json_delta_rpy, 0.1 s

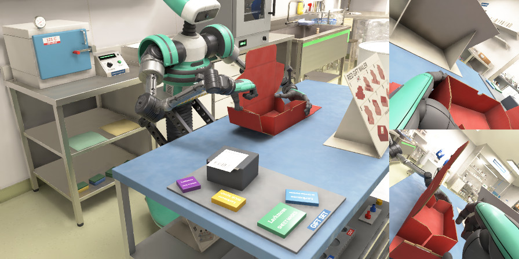R 542 -196 988, 7 47 -88, 13 87 47, 36, tips 15 13 115, 15 84 116, 6 43 74, -10 40 66, -22 39 60. L 570 91 905, 8 -98 -19, -100 -9 1, 96, tips 43 23 114, 21 -119 117, 4 -113 122, -12 -116 117, -28 -107 101. Base. Camera 1266 -1240 1424, -64 66 -39, 73 68 -3

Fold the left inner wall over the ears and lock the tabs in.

{"right": {"position": {"x": 0.0, "y": -28.4, "z": -4.1}, "rotation": {"roll": -0.7, "pitch": -0.1, "yaw": -1.0}, "grip": 0.39, "thumb": {"thumb_x": 0.1, "thumb_y": -1.6, "thumb_z": 0.6}}}
